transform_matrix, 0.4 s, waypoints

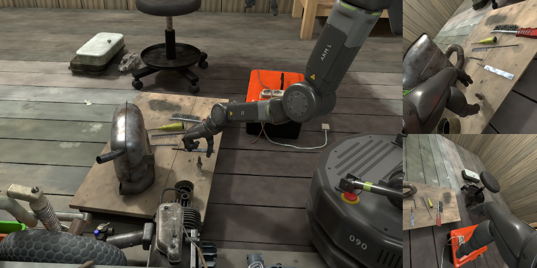R 604 5 602, 0 0 -100, 100 0 0, 96, tips 15 -12 123, 21 106 124, 4 106 125, -13 107 122, -28 104 102. L 575 298 175, 0 0 -100, -96 -29 0, 54, tips 15 -12 124, 23 -81 125, 6 -81 126, -10 -40 66, -21 -39 60. Camera -199 960 965, 62 -53 -58, -65 -76 0
right matrix: 0.000 1.000 -0.003 0.604 1.000 0.000 -0.001 0.005 -0.001 -0.003 -1.000 0.602; gripper: 0.096; thumb: 0.015 -0.012 0.123; index: 0.021 0.106 0.124; middle: 0.004 0.106 0.125; ring: -0.013 0.107 0.122; little: -0.028 0.104 0.102
left matrix: 0.288 -0.958 0.001 0.575 -0.958 -0.288 0.000 0.298 0.001 -0.001 -1.000 0.175; gripper: 0.054; thumb: 0.015 -0.012 0.124; index: 0.023 -0.081 0.125; middle: 0.006 -0.081 0.126; ring: -0.010 -0.040 0.066; little: -0.021 -0.039 0.060

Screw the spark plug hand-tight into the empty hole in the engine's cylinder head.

right matrix: -0.001 1.000 -0.002 0.603 1.000 0.001 -0.002 0.005 -0.002 -0.002 -1.000 0.603
left matrix: 0.287 -0.958 0.006 0.574 -0.958 -0.287 0.004 0.299 -0.002 -0.007 -1.000 0.163; gripper: 0.035; thumb: 0.015 -0.023 0.124; index: 0.023 -0.070 0.125; middle: 0.006 -0.070 0.126; little: -0.021 -0.039 0.059
